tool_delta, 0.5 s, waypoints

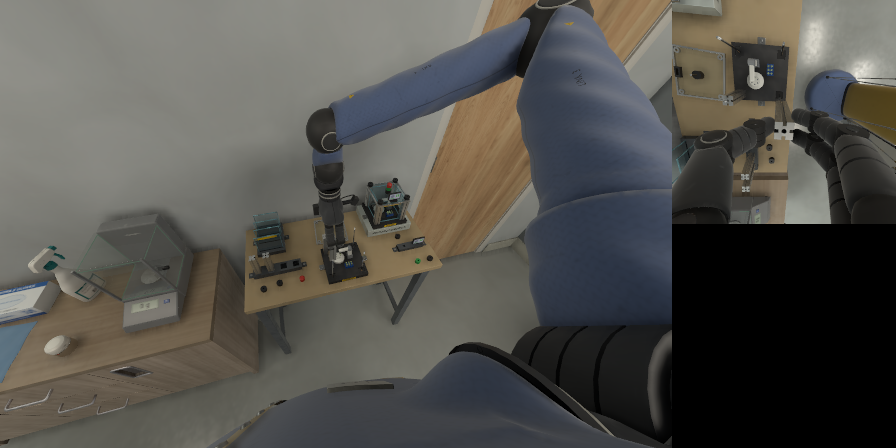R -14 585 457, 2 100 -6, 24 -6 -97, 18, tips 0 -22 176, 15 19 178, -15 19 178. Base. Head -14 48. Camera 857, 0 75 67, 100 0 0

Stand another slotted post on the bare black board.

R499500510501501498485t500511496i500492497m500492497 B500500500 E500500
